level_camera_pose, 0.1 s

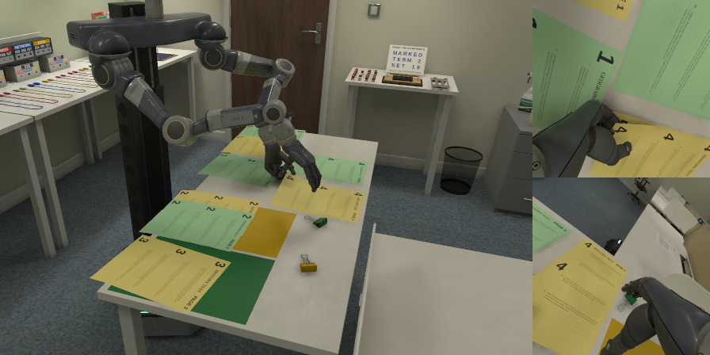R 119 622 1217, -13 99 5, 93 14 -33, 96, tips 15 -12 123, 21 106 124, 4 106 125, -12 107 122, -28 104 102. L 109 699 1400, 60 39 -69, 26 -92 -30, 11, tips 15 -29 125, 15 -66 125, 6 -44 76, -10 -40 66, -22 -39 60. Base. Camera 1490, 1 45 89, 100 -3 0
R530656554487599505593514467096t500500500i500500500m500500500r500500500l500500500 L527675600560539431526408470011t500500500i500500500m500500500r500500500l500500500 B500500500

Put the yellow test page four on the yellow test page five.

Rm500501500 L527674600560539431526408470012t500501499i500499501m500500499
